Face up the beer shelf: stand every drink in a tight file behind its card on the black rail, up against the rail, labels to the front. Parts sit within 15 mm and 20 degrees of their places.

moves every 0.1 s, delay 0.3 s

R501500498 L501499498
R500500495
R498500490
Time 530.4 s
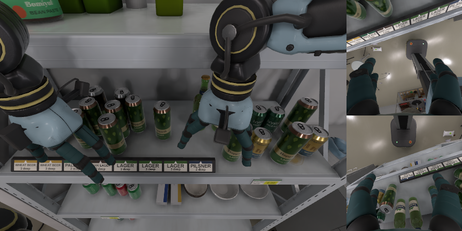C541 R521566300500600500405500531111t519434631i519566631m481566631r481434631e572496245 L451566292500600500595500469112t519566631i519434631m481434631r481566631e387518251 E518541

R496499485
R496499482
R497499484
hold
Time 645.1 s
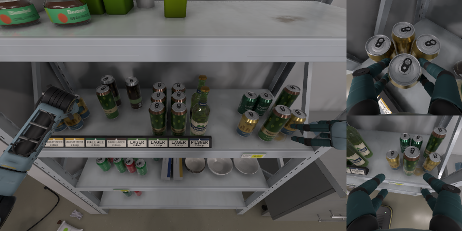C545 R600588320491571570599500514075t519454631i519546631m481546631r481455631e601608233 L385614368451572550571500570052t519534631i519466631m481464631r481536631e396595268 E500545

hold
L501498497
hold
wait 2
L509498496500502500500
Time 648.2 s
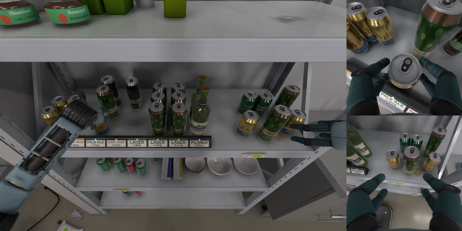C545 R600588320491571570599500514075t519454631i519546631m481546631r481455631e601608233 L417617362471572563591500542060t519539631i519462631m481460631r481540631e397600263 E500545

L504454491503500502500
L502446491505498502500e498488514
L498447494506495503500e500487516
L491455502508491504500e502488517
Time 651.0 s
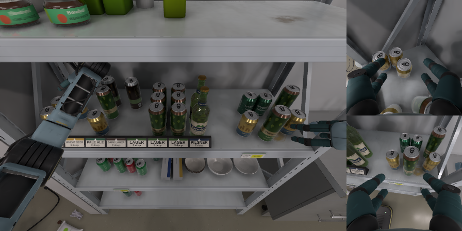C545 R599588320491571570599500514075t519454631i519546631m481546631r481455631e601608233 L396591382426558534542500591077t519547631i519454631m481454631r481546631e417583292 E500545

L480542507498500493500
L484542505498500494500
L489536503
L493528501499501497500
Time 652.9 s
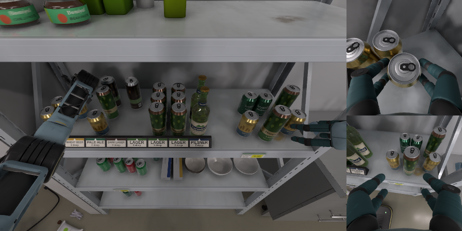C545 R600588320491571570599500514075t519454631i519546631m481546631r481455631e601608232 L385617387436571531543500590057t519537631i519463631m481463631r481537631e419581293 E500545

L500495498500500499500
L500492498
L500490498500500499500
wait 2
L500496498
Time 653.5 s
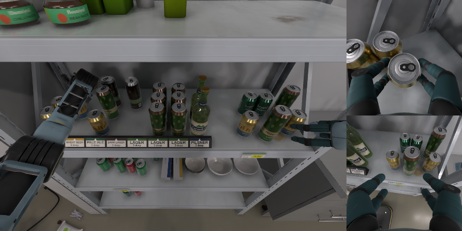C545 R600588320491571570599500514075t519454631i519546631m481546631r481455631e601608232 L385616387437571530543500590054t519535630i519465631m481464631r481536631e419581293 E500545

hold
hold
hold
L504498496500503500500
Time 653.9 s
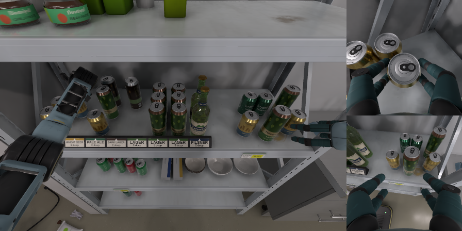C545 R600588320491571570599500514075t519454631i519546631m481546631r481455631e601608232 L385614387437572530543500590054t519535630i519465631m481464631r481536631e419581293 E500545

L507498493500507500500
L510498490500512499500
L512499488500515499500
L513499487500519500500e477520477
L514499485500521500500
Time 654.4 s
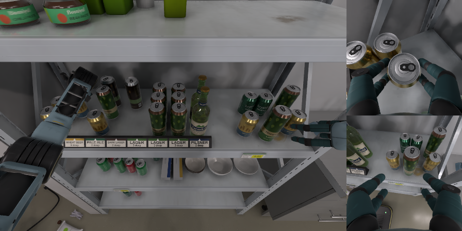C545 R600588320491571570599500514075t519454631i519546631m481546631r481455631e601608232 L386614387438571532546500589054t519535630i519465631m481464631r481536631e418582292 E500545

L514499485500523500500
L513499485500522500500
L510500487500520500500
L508501489499516500500
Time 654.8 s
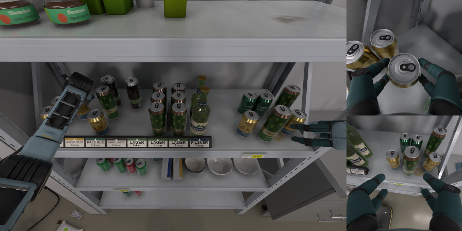C545 R600588320491571570599500514075t519454631i519546631m481546631r481455631e601608232 L390614383446572544563499578054t519535630i519465631m481464631r481536631e410590284 E500545

L505505492500510500500
L503507495500506500500
L501507497
hold
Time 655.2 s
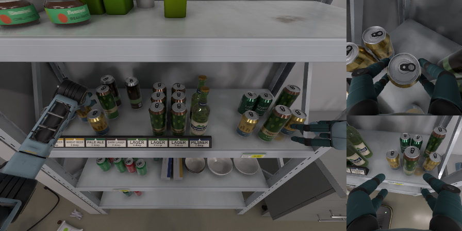C545 R600588320491571570599500514075t519454631i519546631m481546631r481455631e601608232 L394615380458572555579500561054t519535630i519465631m481464631r481536631e403594276 E500545

hold
hold
hold
Lt500489499i500518497m500519497r500482497
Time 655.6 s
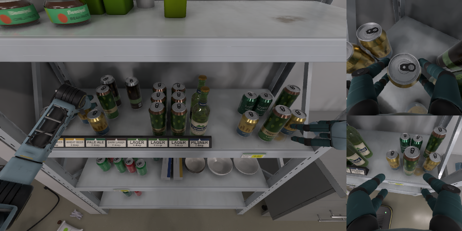C545 R600588320491571570599500514075t519454631i519546631m481546631r481455631e601608232 L395617379461572557582500557054t519535630i519465631m481464631r481536631e402595274 E500545

L500499499t500496500i500506500m500506500r500494500
Lt500501500i500499500m500499500r500501500
L500498499t500503500i500497500m500497500r500503500
Lt500505500i500495500m500495500r500505500
L500497498t500511500i500490500m500490500r500510500
L500491497t500509500i500492500m500492500r500508500
L501481495501500501500t500505500m500495500
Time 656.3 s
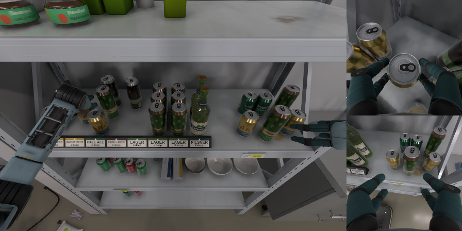C545 R600588320491571570599500514075t519454631i519546631m481546631r481455631e601608233 L395617379461572557582500557058t519537630i519462631m481462631r481538631e402595274 E500545

L503466493503500502500i500498500r500502500e493492501
L505454491506500504500
L505450488508503505500
L505452487508507505500
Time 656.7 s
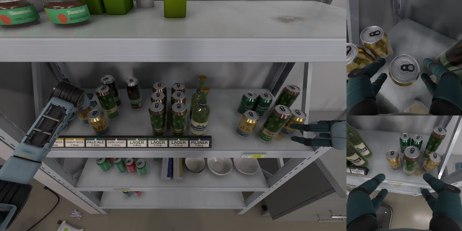C545 R600588320491571570599500514075t519454631i519546631m481546631r481455631e601608233 L395613378460571558582500557076t519546631i519454631m481454631r481546631e402595274 E500545

L503460487508512505500
L501469488507517504500
L499479490506520503500e476493475
L497486492505522502500e475491473
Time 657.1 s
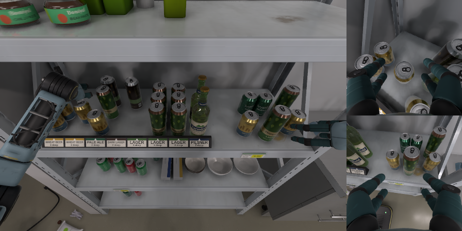C545 R600588320491571570599500514075t519454631i519546631m481546631r481455631e601608233 L397597375460564566585499553076t519546631i519454631m481454631r481546631e398592273 E500545

L496491494503523501500
L495494496502524501500
L494496498502524500500
L493497500501524500500
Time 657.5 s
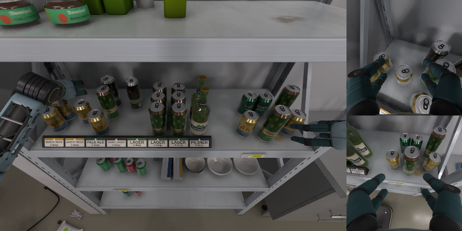C545 R600588320491571570599500514075t519454631i519546631m481546631r481455631e601608233 L397590373474558577595500532076t519546631i519454631m481454631r481546631e390590265 E500545

L493498501501523499500
L492498501500523499500
L493499501500523499500
L493498502501523500500
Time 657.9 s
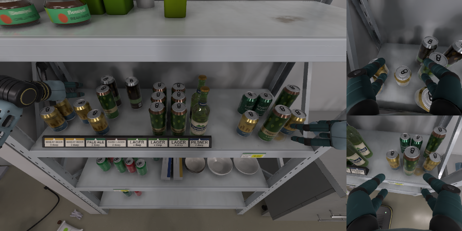C545 R600588320491571570599500514075t519454631i519546631m481546631r481455631e601608233 L396589373496557582600500505076t519546631i519454631m481454631r481546631e384587258 E500545

L493498502501523500500
L493498503501523500500
L493499503500523500500
L494499504500523500500
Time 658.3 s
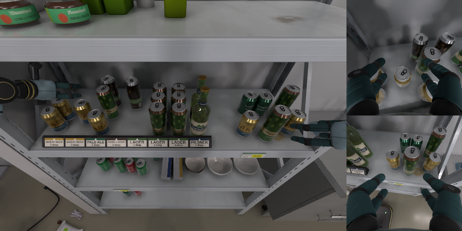C545 R600588320491571570599500514075t519454631i519546631m481546631r481455631e601608233 L394589374519557580597500478076t519546631i519454631m481454631r481546631e382584257 E500545

L495499504501522500500
L496499503501521500500
L497499502501517500500
L498498501500512500500
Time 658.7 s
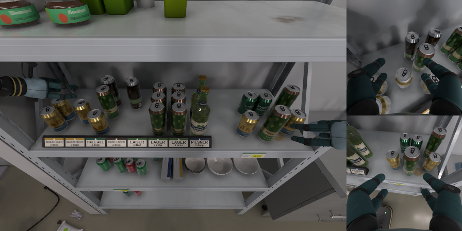C545 R600588320491571570599500514075t519454631i519546631m481546631r481455631e601608233 L392589375539557572588499452076t519546631i519454631m481454631r481546631e384582263 E500545

L500499500500507500500
L500499499
hold
hold
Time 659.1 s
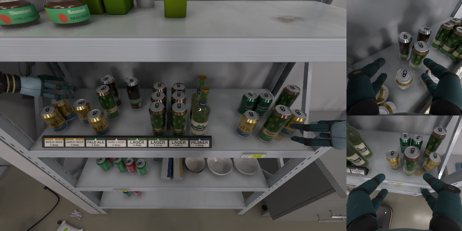C545 R600588320491571570599500514075t519454631i519546631m481546631r481455631e601608233 L391589376552556564578499437076t519546631i519454631m481454631r481546631e388579271 E500545

hold
L502509500498499503500
L504520502495500505500
L506534504492500507500
L506544505491500508500
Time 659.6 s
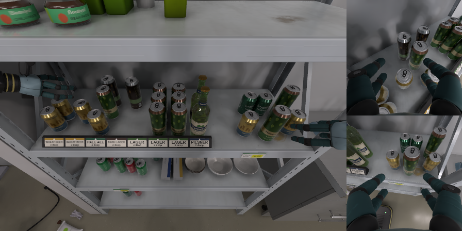C545 R600588320491571570599500514075t519454631i519546631m481546631r481455631e601608233 L391588376554556563576499435076t519546631i519454631m481454631r481546631e388578272 E500545

L505550505492499507500
L505551504494499506500
L503544502496500505500
L502533500497500503500
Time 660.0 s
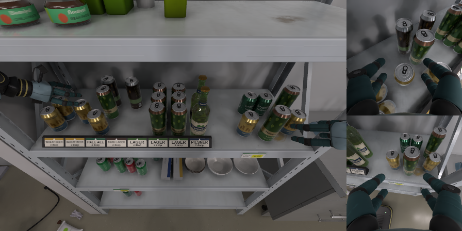C545 R600588320491571570599500514075t519454631i519546631m481546631r481455631e601608233 L393601378549565558576500435076t519546631i519454631m481454631r481546631e390579274 E500545

L501520499
hold
hold
hold
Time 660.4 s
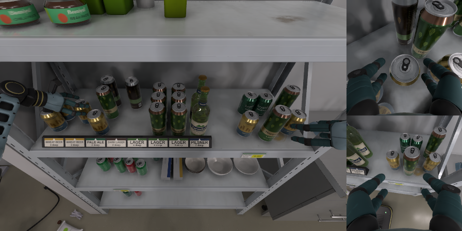C545 R600588320491571570599500514075t519454631i519546631m481546631r481455631e601608233 L394614379546570554576500435076t519546631i519454631m481454631r481546631e393582276 E500545

hold
Lt500493500i500506500m500506500r500494500
Lt500487500i500512500m500512500r500488500
Lt500487500i500512500
Lt500495500i500510500m500511500r500489500
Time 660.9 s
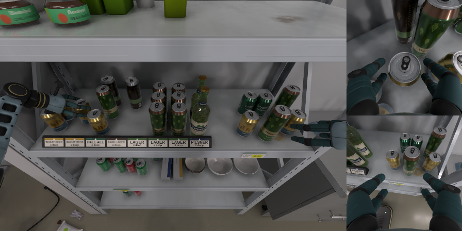C545 R600588320491571570599500514075t519454631i519546631m481546631r481455631e601608233 L394617379545571554576500436076t519546631i519454631m481454631r481546631e394583276 E500545

Lt500501500i500500499m500505500r500495500
Lt500496500i500505500m500505500r500495500
Lt500488499i500515498m500514498r500485498
Lt500482497i500525495m500524495r500475495
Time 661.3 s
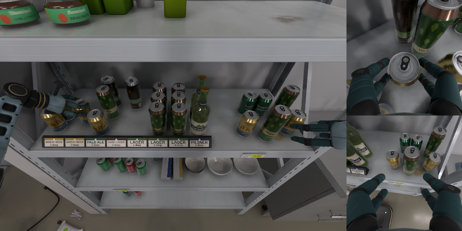C545 R600588320491571570599500514075t519454631i519546631m481546631r481455631e601608233 L394617379545571554576500436057t519536631i519463631m481463631r481537631e394583276 E500545

Lt500482496i500526494m500526493r500474493
L500497499m500526494
L500495499500500501500r500475494
L500492499499500501500i500526494
L500491498
L501492498
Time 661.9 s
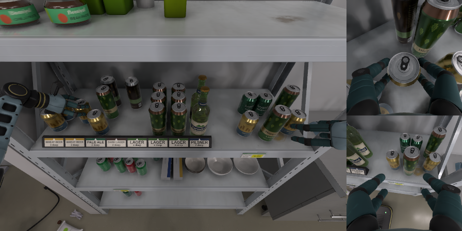C545 R600588320491571570599500514075t519454631i519546631m481546631r481455631e601608233 L394617379545571554576500436053t519534631i519465631m481465631r481534631e394582277 E500545

hold
L501495498
hold
hold
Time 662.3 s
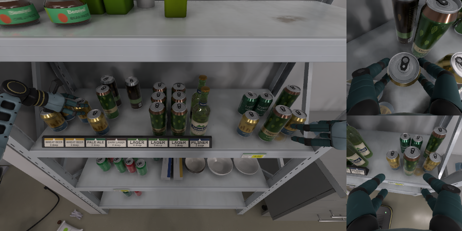C545 R600588320491571570599500514075t519454631i519546631m481546631r481455631e602608232 L394615378545572553576500436053t519533631i519465631m481465631r481534631e394582276 E500545

hold
L501498499500497500500
L501498501500493500500
L502498503500489500500
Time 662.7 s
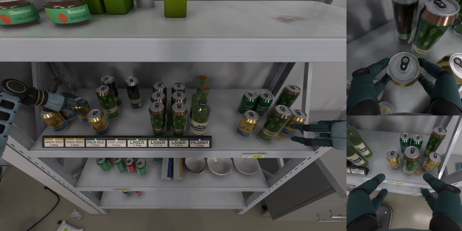C545 R600588320491571570599500514075t519454631i519546631m481546631r481455631e602608232 L394614379545572553576500436053t519533631i519465631m481465631r481534631e394581277 E500545

L503498504500486500500e495504491
L503499505501484500500
L503499505501483500500
L502499506500481500500
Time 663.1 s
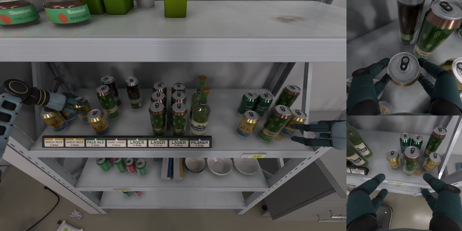C545 R600588320491571570599500514075t519454631i519546631m481546631r481455631e602608232 L394614380540572557582500442053t519533631i519465631m481465631r481534631e393582275 E500545

L503499507500479500500
L503498509500478500500
L504498509500478500500
L504498509500478500500
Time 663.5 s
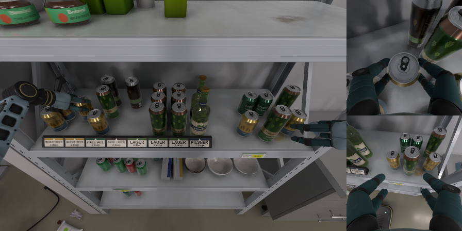C545 R600588320491571570599500514075t519454631i519546631m481546631r481455631e602608233 L394614383527572564592500461053t519533631i519465631m481465631r481534631e392584272 E500545

L504498509501478500500
L504498509501477500500
L503498509501477500500
L503497509501478500500
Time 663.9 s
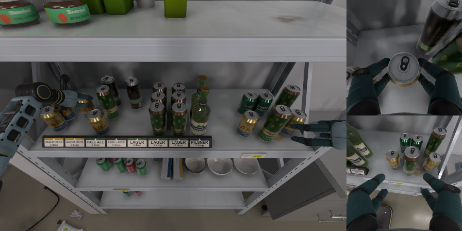C545 R600588320491571570599500514075t519454631i519546631m481546631r481455631e602608232 L395615386510573568599500486053t519533631i519465631m481465631r481534631e393585272 E500545

L503497508500480500500
L503499507500483500500
L503501505500487500500
L501505502500492501500
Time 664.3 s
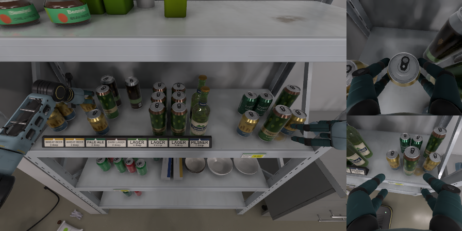C545 R600588320491571570599500514075t519454631i519546631m481546631r481455631e601608232 L395614390492572569599500512053t519533630i519465631m481465631r481534631e396587276 E500545

L501507499
L500505498500498500500
hold
hold
